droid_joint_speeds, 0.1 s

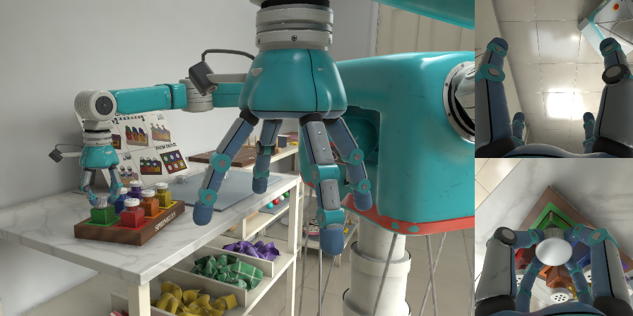R joints 83 38 -75 57 91 -86 162, 599 -219 87, 0 0 -100, -59 -81 1, 36, tips 0 -25 121, 25 0 122, 0 25 122, -24 0 122. L joints 59 79 -29 113 -80 111 -41, 394 372 240, 0 0 -100, 0 -100 0, 126, tips 0 73 123, 73 0 123, 0 -73 123, -73 0 123. Torso joints 404. Base. Camera 515 646 335, -27 -95 -18, -96 27 1

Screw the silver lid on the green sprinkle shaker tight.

[-0.01, -0.04, 0.06, -0.06, -0.03, -0.06, -1.45, 0.69, 0.000, -0.016, 0.002, 0.015, 0.000, 0.003, 0.000, 0.015, 0.002, -0.016, 0.000, 0.002, -0.01, 0.00, 0.00, -0.01, 0.00, 0.00, -0.01, 0.00, 0.000, 0.000, 0.000, 0.000, 0.000, 0.000, 0.000, 0.000, 0.000, 0.000, 0.000, 0.000, 0.000, 0.000, 0.000, 0.00]
